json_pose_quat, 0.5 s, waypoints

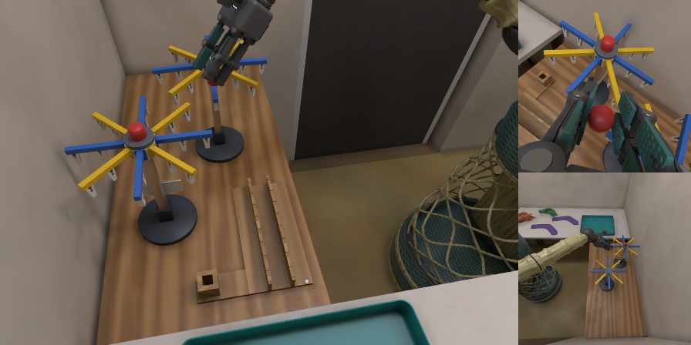R 918 -278 1104, 66 10 -75, 15 -99 0, 30. Base. Camera 1056 314 1497, -24 -60 -76, -93 37 0
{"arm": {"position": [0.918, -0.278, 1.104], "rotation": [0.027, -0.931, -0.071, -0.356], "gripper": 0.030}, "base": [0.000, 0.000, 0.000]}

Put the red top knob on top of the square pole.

{"arm": {"position": [0.890, -0.412, 1.096], "rotation": [0.022, -0.929, -0.067, -0.364], "gripper": 0.021}, "base": [0.000, 0.000, 0.001]}
